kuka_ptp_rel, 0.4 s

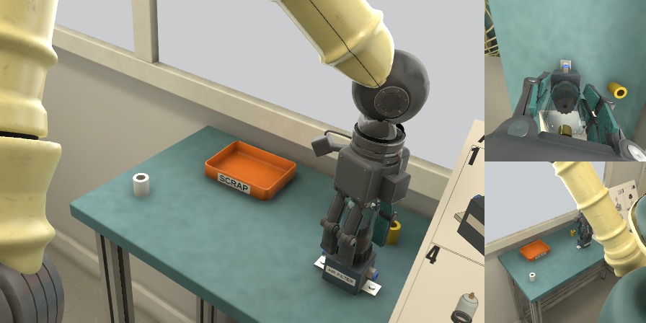R joints 145 0 -68 131 48 -46 41, 331 -617 877, 0 0 -100, 61 -80 0, 60. Torso joints 459. Camera -217 -425 1353, 84 -4 -54, -1 -100 5

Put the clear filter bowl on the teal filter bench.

PTP_REL {A1 -10.06, A2 -3.21, A3 -5.97, A4 -0.13, A5 9.39, A6 -8.97, A7 36.28}
